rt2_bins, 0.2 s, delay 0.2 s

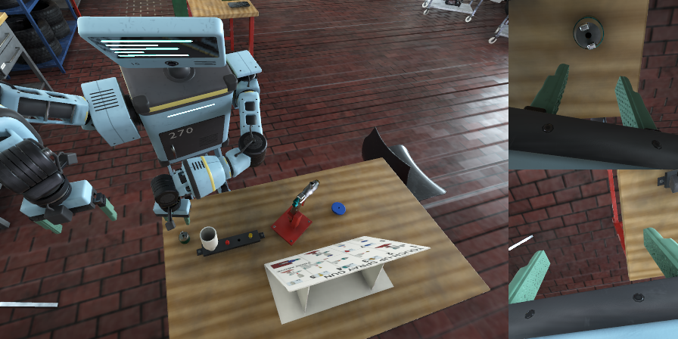R 437 -359 368, -1 0 -100, 18 98 0, 110. L 367 -174 81, 0 0 -100, -47 -88 0, 55. Base. Camera 846 -139 907, -54 31 -78, 46 89 3

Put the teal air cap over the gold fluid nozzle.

0 128 128 128 128 128 128 0 128 128 128 128 128 128 127 128 128 128
